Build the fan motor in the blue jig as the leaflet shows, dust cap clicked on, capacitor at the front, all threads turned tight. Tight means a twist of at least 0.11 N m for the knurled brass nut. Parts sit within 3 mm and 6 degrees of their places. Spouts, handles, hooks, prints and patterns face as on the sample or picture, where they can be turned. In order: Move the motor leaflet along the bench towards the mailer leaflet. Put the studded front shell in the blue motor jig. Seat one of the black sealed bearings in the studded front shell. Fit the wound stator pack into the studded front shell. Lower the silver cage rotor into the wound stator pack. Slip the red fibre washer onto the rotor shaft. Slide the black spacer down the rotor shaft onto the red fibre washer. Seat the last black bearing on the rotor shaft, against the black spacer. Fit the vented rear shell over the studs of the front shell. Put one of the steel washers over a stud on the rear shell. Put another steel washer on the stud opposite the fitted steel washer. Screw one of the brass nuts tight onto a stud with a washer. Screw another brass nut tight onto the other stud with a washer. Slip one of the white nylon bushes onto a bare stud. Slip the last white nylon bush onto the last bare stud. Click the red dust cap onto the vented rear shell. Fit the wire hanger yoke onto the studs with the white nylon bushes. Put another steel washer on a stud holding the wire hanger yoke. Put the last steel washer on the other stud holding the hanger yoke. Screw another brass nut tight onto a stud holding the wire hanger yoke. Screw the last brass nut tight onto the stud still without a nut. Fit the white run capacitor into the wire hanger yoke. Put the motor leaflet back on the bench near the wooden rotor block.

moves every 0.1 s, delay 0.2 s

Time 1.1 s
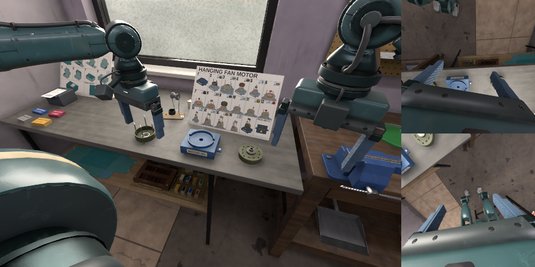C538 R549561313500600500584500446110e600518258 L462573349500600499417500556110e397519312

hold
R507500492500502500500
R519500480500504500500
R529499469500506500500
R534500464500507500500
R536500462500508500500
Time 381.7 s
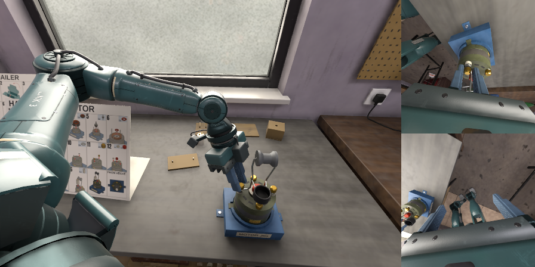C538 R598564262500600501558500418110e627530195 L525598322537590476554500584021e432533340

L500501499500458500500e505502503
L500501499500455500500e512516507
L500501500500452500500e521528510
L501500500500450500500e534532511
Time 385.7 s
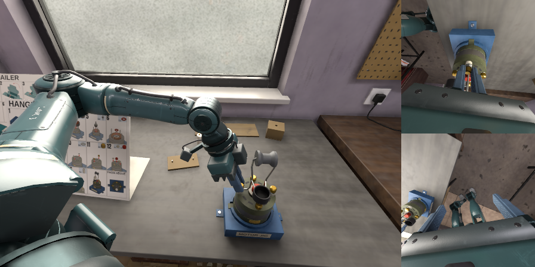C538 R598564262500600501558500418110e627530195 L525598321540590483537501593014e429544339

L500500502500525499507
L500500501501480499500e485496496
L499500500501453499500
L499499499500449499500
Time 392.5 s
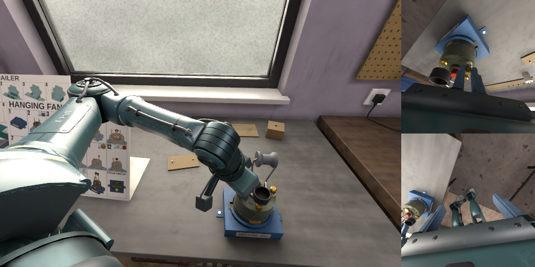C538 R598565262500600501558500418110e627530195 L525599321537590523447500585014e440548342

L499500502500547500500
L499500502500547500500
L499500502500548500500
L500500502500549500500
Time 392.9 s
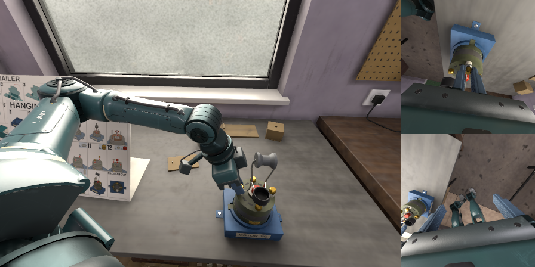C538 R598565262500600501558500418110e627531195 L525600321543590493513501599014e428547339

L500500502500552499500
L500500503500552499510e528502508
L500500502501520499507
L500499501501477499500
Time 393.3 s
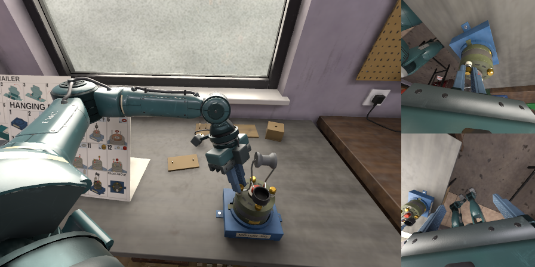C538 R598565262500600501558500418110e627530195 L525599321528590466576501565014e433548341

L499499499501452500500
L499499499500449500500e477494493
L501500499500451499500
L501500499500452499500
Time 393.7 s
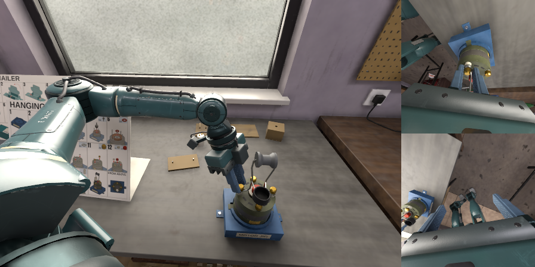C538 R598565262500600501558500418110e627530195 L525599322537590477552500585021e431547340

L499501499499452500500
L500500499499453500500
L501500500500452500500
L501500500500450500500
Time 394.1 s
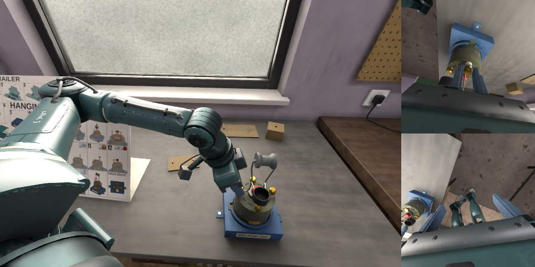C538 R598566262500600501558500418110e627531195 L525600321543590506487500599021e429547339

L501500500500447500500e550504510
L501500500500464499479
L500499500500505500500
L499499500499539500500e460490494
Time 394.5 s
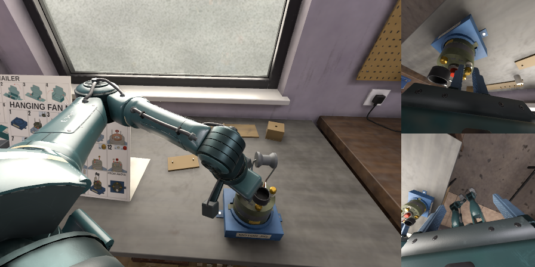C538 R598565262500600501558500418110e627530195 L525599321529590532426499567020e443548343

L498499501500551500500
L499499501500551500500
L499499501500548500500
L499499502500547499500
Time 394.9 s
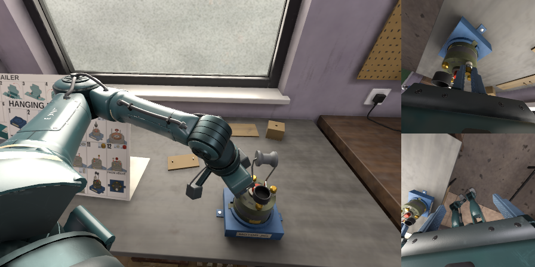C538 R598564262500600501558500418110e627530195 L525599321540590515466500594015e435545341

L499499502500547499500e495497498
L500499502500548500500
L500499502501549500500
L501499502501552499500
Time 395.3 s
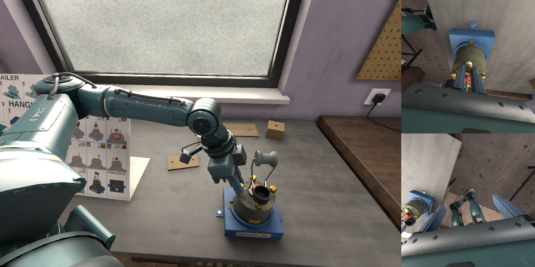C538 R598564262500600501558500418110e627530195 L525599321541590484534501594014e428545339

L501499502500547499510
L500499502500512499507e507497502
L500499501501469499500
L498500499501450500500
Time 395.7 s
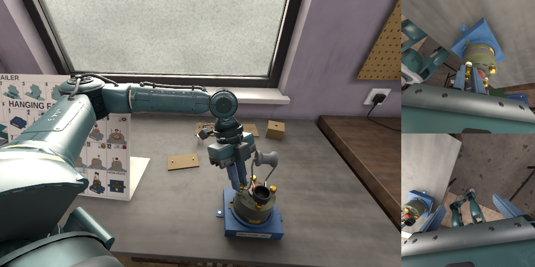C538 R598564262500600501558500418110e627530195 L525598322523590462585501553018e437546342

L499500499500449499500
L500500499500451499500
L500500499500453500500
Re501500500 L500500499499453500500e508509503
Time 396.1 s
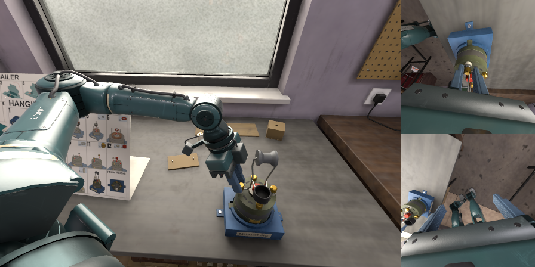C538 R598564262500600501558500418110e627530195 L525598322541590486533500594021e429544339

L501500499499452500500
L501501499499451500500
L501500500500450500500
L501500500500446500479
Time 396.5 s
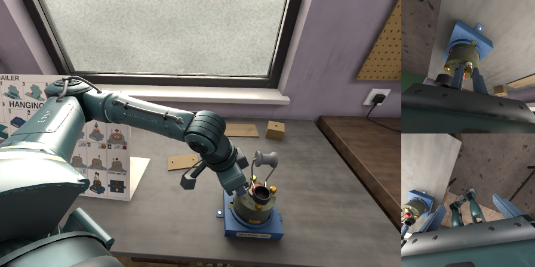C538 R598565262500600501558500418110e627531195 L525599321541590514467500594021e431547340

L501500500500472500500
L500500501500515500500
L498500501500544500500e455493493
L498500502500550499500e455489490
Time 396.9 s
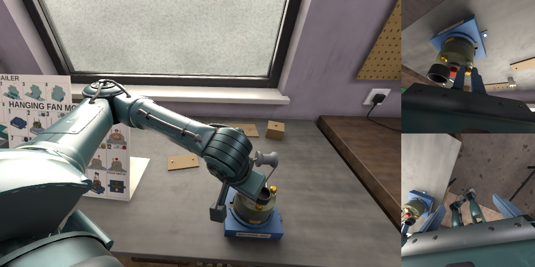C538 R598565262500600501558500418110e627531195 L525599321528590532426500567015e447550343

L498500501500549500500
L499500501500548500500
L499500502500547500500
L500500502500547500500
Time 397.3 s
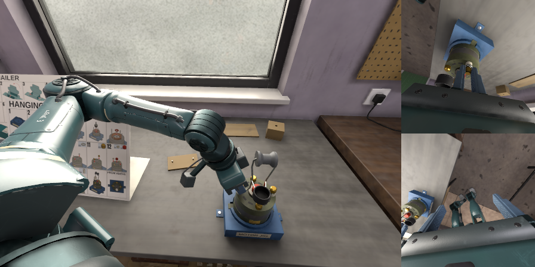C538 R598564262500600501558500418110e627531195 L525599321543590505486501599015e431546340

L500500502501547500500
L500500502501549500500
L500500502500553500500e526502508
L500500502500543499510
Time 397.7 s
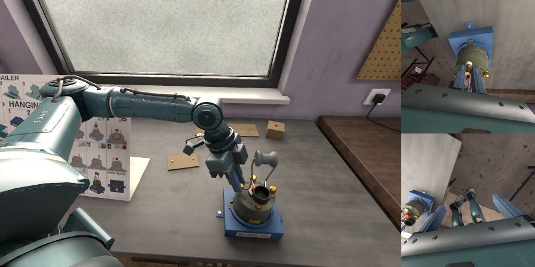C538 R598564262500600501558500418110e627531195 L525599321537590476552501585015e429546339

L500500502500502499506
L499500500501464500500
L499499499501449500500e473493492
L500499499500449500500
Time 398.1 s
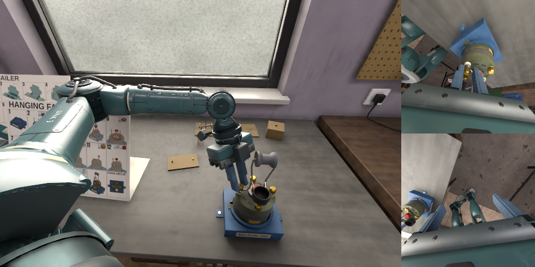C538 R598565262500600501558500418110e627531195 L525599322529590466575501566021e436548341

L500500499500452500500
L500501499500453500500
L500500499500452500500
L500500499499452500500
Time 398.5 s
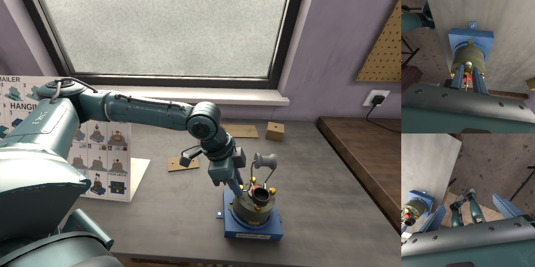C538 R598566262500600501558500418110e627531195 L525600321543590494514500599021e428547339

L501500500499451500500
L501500500500449500500e542505511
L501500499500448500500
L500500500500462499500
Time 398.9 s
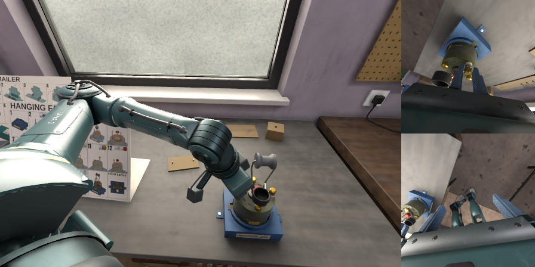C538 R598566262500600501558500418110e627531195 L525600321536590522448500585021e435549341

L501499500500482499500
hold
hold
hold
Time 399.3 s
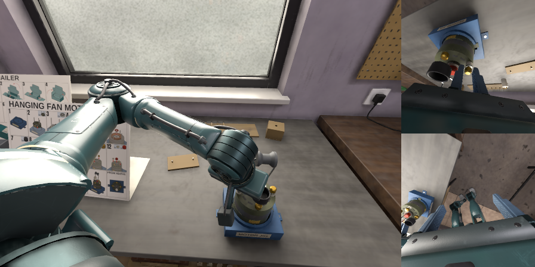C538 R598564262500600501558500418110e627531195 L525599321524590536416500555021e450549343

hold
hold
L499501500
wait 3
L500500500500522500479
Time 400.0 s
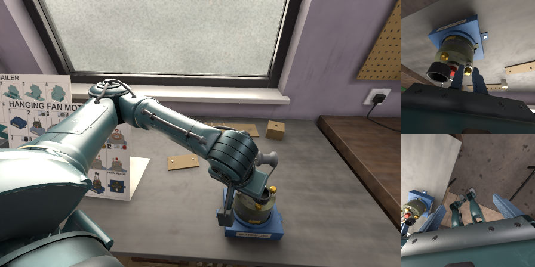C538 R598564262500600501558500418110e627531195 L525599321524590536416500555021e450550343

L500500501500544500500e456490494
L499500501500553500500e449485492
L499500501500550500500
L500500501500548500500
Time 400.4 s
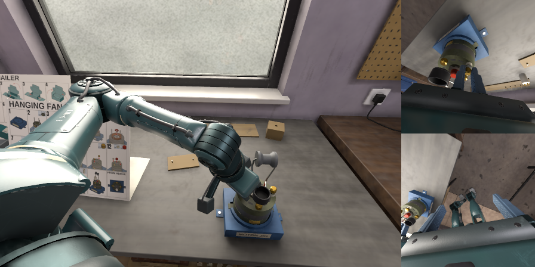C538 R598564262500600501558500418110e627531195 L525599321536590524444500583015e441548342

L500500501500547500500
L500500501501547500500
L500500502501547500500
L500500502501548500500e511500504
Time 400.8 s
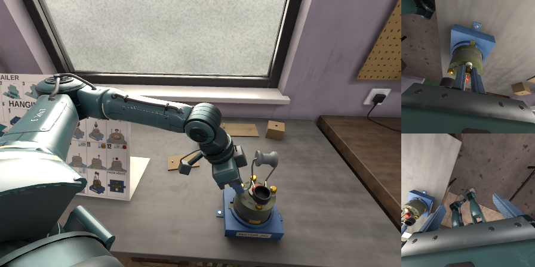C538 R598564262500600501558500418110e627531195 L525599321543590494510502599014e428545339

L501500501501550499500
L501500501501555499510
L501500501501529499507
L500500500501484500500e491495498
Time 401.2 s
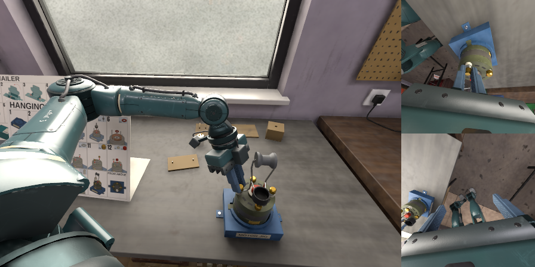C538 R598565262500600501558500418110e627531195 L525600322530590467573501569016e432547340

Re499499500 L498500499501455500500
L498499499500449500500
L500499499500451500500
L500501499500452500500
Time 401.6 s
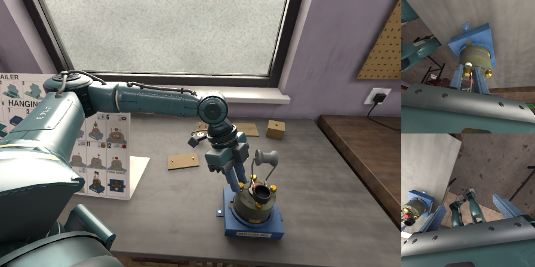C538 R598564262500600501558500418110e627530195 L525598322536590476555500584024e432544340

L500500499500453500500e503508500
L500500499500452500500e514518504
L501500499500450500500
L501500500500449499500
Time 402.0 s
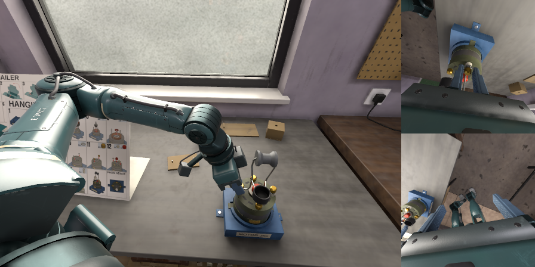C538 R598564262500600501558500418110e627530195 L525599321543590504490500599021e428544339

L501500500500446499500
L501500500500461499479
L501500500500501500500e498497501
L499501501499536501500e463491495
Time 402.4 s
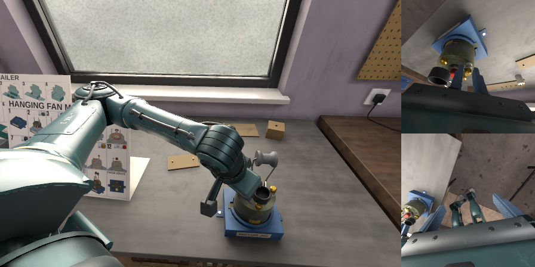C538 R598564262500600501558500418110e627530195 L525599321529590532427500568021e443550343

L498501501499550500500e453486491
L498501501500550500500
L499500501500549500500
L499500502500548500500
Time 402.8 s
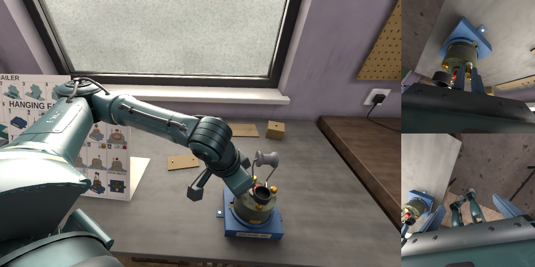C538 R598564262500600501558500418110e627530195 L525599321541590515464500593014e435548341

L499500502500547500500
L500500502500547500500
L500500502500548500500
L501500502500551499500e522502507
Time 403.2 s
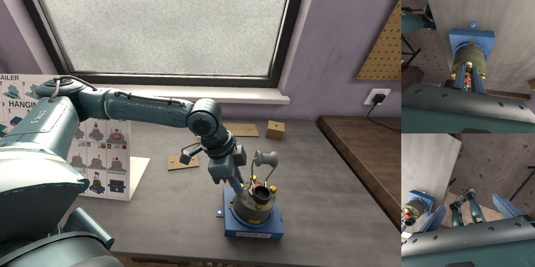C538 R598564262500600501558500418110e627530195 L525599321541590485532501595014e428546339

L501500502500550499510
L501500501501515499507
L500500501501472500500
L499500500501451500500e472492493
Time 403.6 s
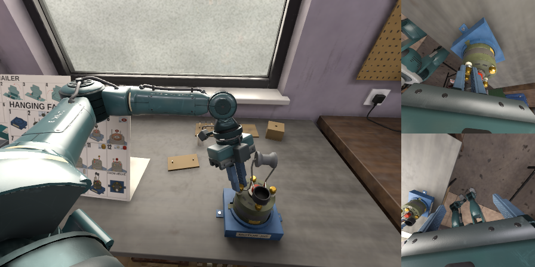C538 R598565262500600501558500418110e627530195 L525599322523590462585501553014e437548341

L499500500500449500500
L499500500500451500500
L500499499500452499500
L500500498500453500500e505505502
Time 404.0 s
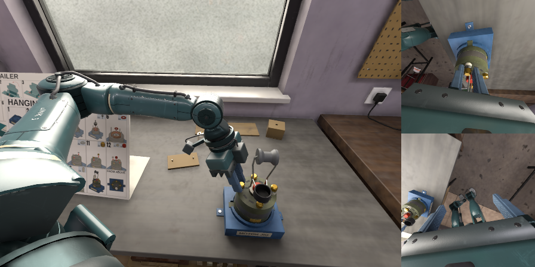C538 R598563262500600501557500418110e627529195 L525597321540590484535501594021e429544339

L500501499500453500500
L501500500500452500500
L501500499500449500500
L501500499500446499500
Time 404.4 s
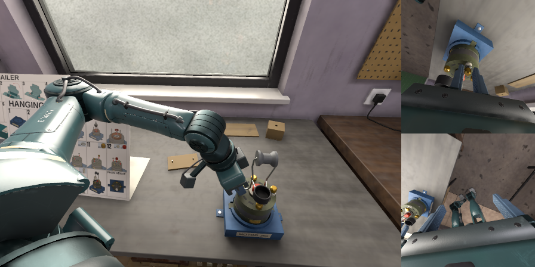C538 R598564262500600501558500418110e627530195 L525599321541590514469500595021e431547340

L501500500500469499479
L500500501500511500500e487495499
L498500501499541500500e459487493
L498500501500550500500
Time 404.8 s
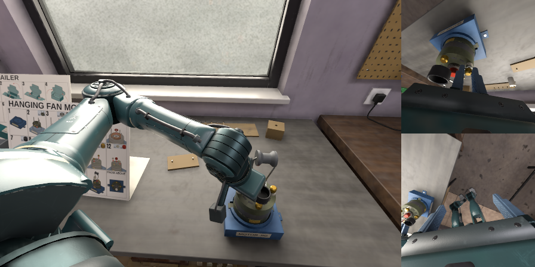C538 R598564262500600501558500418110e627530195 L525599321528590533425500566015e446549343

L498500501500550500500
L499500501500548500500
L499500501500547500500e486493496
L500500501500547500500
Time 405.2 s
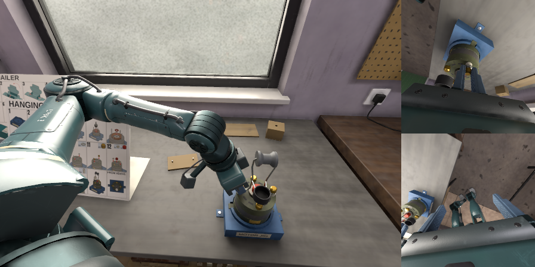C538 R598564262500600501558500418110e627530195 L525599321543590506485501599014e431546340

L500500502500547500500
L500500502500549500500
L501500502500553499500
L501500501501545499510
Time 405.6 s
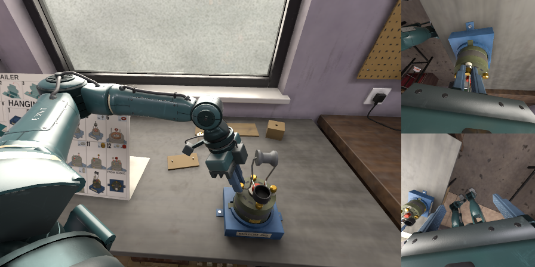C538 R598564262500600501558500418110e627530195 L525598321537590477551501586014e429544339

L500500501501506499507
L500500500501467500500e481493495
L499500499501450500500
L499499499500450500500
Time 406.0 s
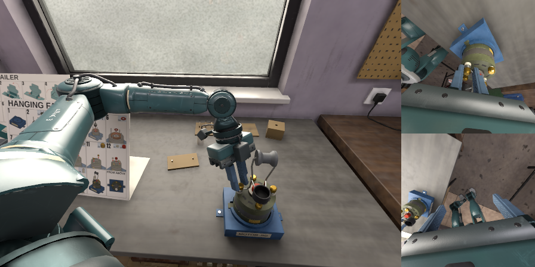C538 R598564262500600501558500418110e627530195 L525598322528590466576501565021e436546341

L500500499500451499500
L500500499500452500500
L500500499499452500500
L501500500499452500500
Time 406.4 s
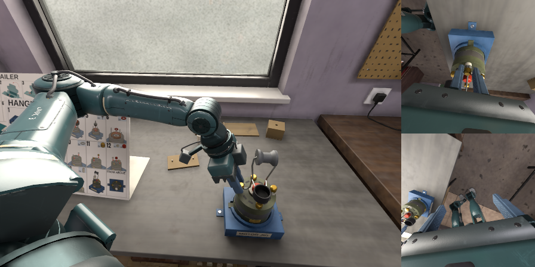C538 R598563262500600501558500418110e627529195 L525598321543590494515500599021e428543339

L501500500500451500500
L501500500500450500500
L501500499500448499479
L500500500500476499500
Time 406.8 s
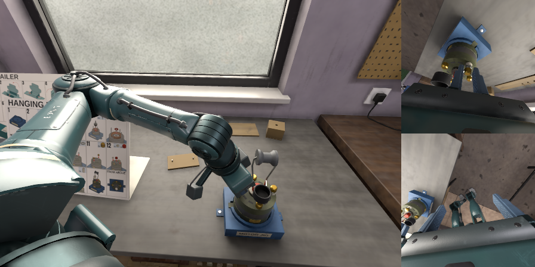C538 R598563262500600501558500418110e627529195 L525598321537590522449500586021e435544341

L500500500500518500500
L498500501500544500500e456492492
L498500502500550500500
L499500502500550500500
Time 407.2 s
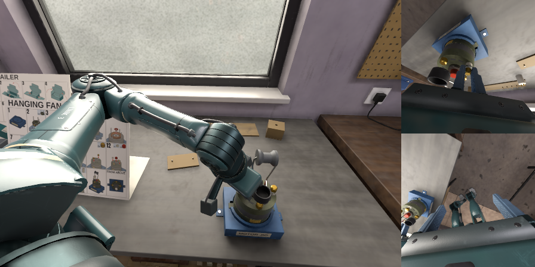C538 R598563262500600501558500418110e627530195 L525598321534590526439500579014e443546343

L499500501500548500500
L500500502500547500500
L500500502500547500500
L500500502500547500500e507500503
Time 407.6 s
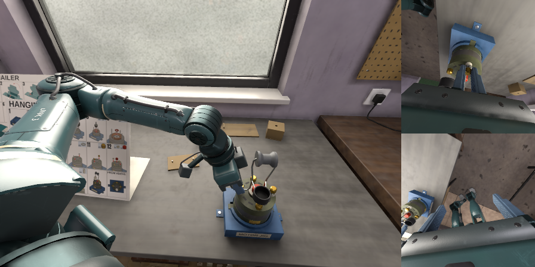C538 R598564262500600501558500418110e627530195 L525599321543590497506501600014e429545339

L500500502500549500500
L501500502500553499500
L501500501500539499510
L500500501501497499507e499496500
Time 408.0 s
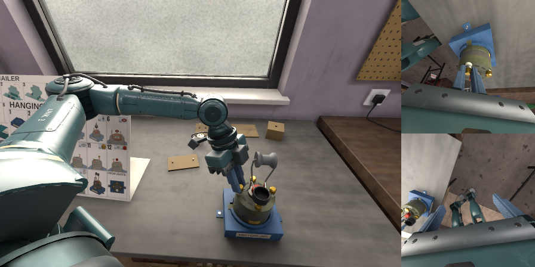C538 R598565262500600501558500418110e627530195 L525600321531590469569501572014e432546340

L499500500501461500500
L498499499501449500500
L500499499500450500500
L501501499500452500500
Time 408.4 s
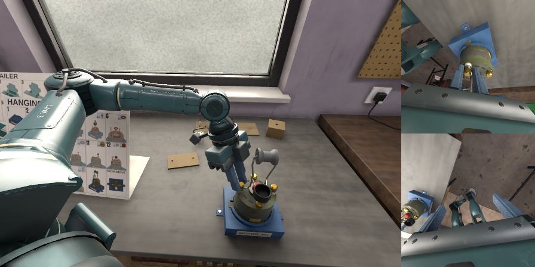C538 R598563262500600501558500418110e627529195 L525597322535590474559501580021e433543341

L500500499500453500500
Re501500500 L499500499500453500500e509512503
L500500499500453499500
L501501500499450499500
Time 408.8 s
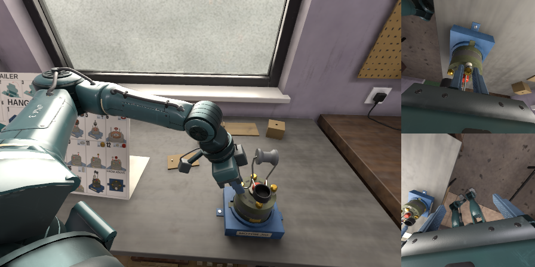C538 R598563262500600501558500418110e627529195 L525598321543590502495500600021e429542339

L502500500500448500500
L501499500500447500500
L500500500500465499500
L500500500500485499500
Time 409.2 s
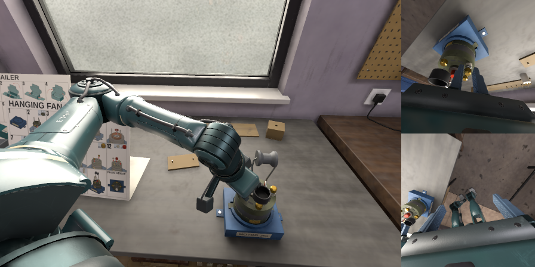C538 R598564262500600501558500418110e627530195 L525599321531590530431500572021e441548342

L499500500500497500500
hold
L500500500500502500479
L500500500500520500500
